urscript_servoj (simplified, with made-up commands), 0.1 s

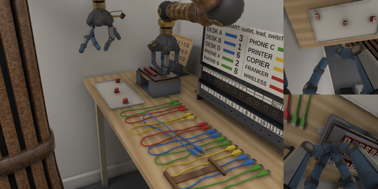R joints 27 60 -98 93 59 -83 20, 626 5 124, 2 4 -100, 64 77 4, 7, tips 0 -12 178, 13 -1 179, 0 14 179, -16 1 178. L joints -57 87 119 134 -66 -72 25, 452 263 225, 0 0 -100, 28 -96 0, 22, tips 0 21 179, 146 0 158, 0 -21 179, -146 0 157. Torso joints 516. Camera -273 -792 550, 62 66 -42, 73 -69 0
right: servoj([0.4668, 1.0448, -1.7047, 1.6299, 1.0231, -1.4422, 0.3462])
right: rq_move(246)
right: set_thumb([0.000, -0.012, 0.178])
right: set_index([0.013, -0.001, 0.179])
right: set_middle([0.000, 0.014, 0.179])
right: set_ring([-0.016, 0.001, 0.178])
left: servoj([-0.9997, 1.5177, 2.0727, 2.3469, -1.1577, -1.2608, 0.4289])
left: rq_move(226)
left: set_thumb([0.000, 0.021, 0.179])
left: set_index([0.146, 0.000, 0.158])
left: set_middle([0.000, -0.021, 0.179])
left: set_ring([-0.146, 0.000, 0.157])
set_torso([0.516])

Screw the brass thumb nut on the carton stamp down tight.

right: servoj([0.4685, 0.9782, -1.6513, 1.6329, 0.9387, -1.5080, 0.7611])
right: rq_move(255)
right: set_thumb([0.000, -0.011, 0.177])
right: set_index([0.009, 0.000, 0.176])
right: set_middle([0.000, 0.009, 0.176])
right: set_ring([-0.011, 0.000, 0.176])
left: servoj([-1.0000, 1.5184, 2.0716, 2.3471, -1.1592, -1.2608, 0.4295])
left: set_thumb([0.000, 0.020, 0.178])
left: set_index([0.145, 0.000, 0.158])
left: set_ring([-0.145, 0.000, 0.158])
